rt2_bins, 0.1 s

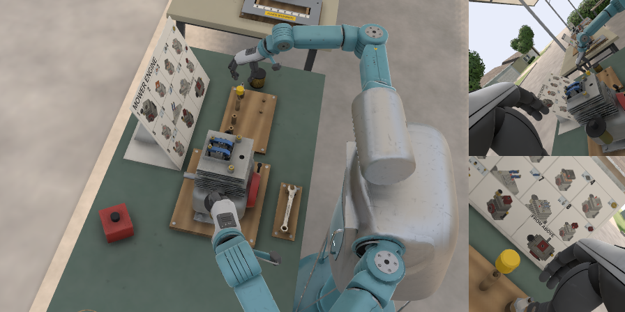R 501 -505 872, 0 0 -100, 100 -5 0, 32, tips 15 23 125, 21 70 125, 4 70 125. L 479 211 1127, 13 -32 -94, -35 87 -34, 82, tips 15 2 125, 21 -96 126, 4 -96 125. Base. Camera 459 779 2169, 1 -59 -81, -99 -14 9

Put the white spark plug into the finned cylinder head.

0 128 128 127 129 128 127 171 128 128 128 128 128 128 128 128 128 128 128 128 128 128 128 36 128 128 128 128 128 128 128 128 128 128 128 128
